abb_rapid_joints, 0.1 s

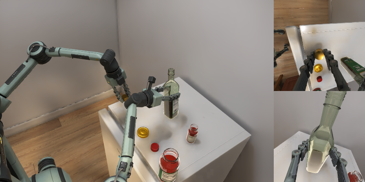R joints 92 27 -81 81 -148 54 58, 842 -63 172, 94 13 -32, 16 -98 7, 61. L joints 117 24 -104 77 -74 82 148, 660 74 122, 24 -7 -97, 96 14 23, 31. Torso joints 272. Camera 317 -608 832, 39 64 -66, 85 -52 0
T_ROB_R: MoveAbsJ [91.9,26.7,-81.4,80.6,-147.9,53.8,57.9], vmax, fine, tool0;
T_ROB_R: g_MoveTo 60.6;
T_ROB_L: MoveAbsJ [117.4,24.0,-103.7,76.5,-73.7,82.1,148.4], vmax, fine, tool0;
T_ROB_L: g_MoveTo 30.8;
Set_torso [271.8];

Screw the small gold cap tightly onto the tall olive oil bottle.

T_ROB_R: MoveAbsJ [92.5,34.2,-83.0,92.4,-147.2,48.1,54.3], vmax, fine, tool0;
T_ROB_R: g_MoveTo 48.0;
T_ROB_L: MoveAbsJ [122.0,23.6,-102.4,76.3,-72.5,82.4,149.8], vmax, fine, tool0;
T_ROB_L: g_MoveTo 18.6;
Set_torso [269.6];
